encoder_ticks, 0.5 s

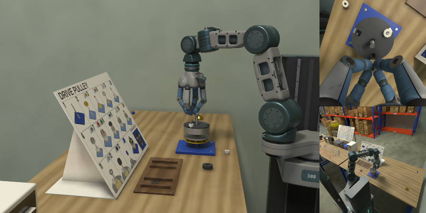R joints 53 66 11 92 0 78 -17, -18 -457 148, 0 1 -100, -21 -98 -1, 12, tips 0 -15 157, 15 0 157, 0 15 158, -15 0 158. Torso joints 534. Base. Camera 1457 -275 473, -96 -20 -21, -21 98 1
2646,2801,2173,3090,2052,2933,1854,12,0,-15,157,15,0,157,0,15,158,-15,0,158,534,0,0,2048

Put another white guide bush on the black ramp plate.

2626,2814,2160,3120,2052,2915,1860,0,0,-6,154,4,0,151,0,2,151,-3,0,151,534,0,0,2048
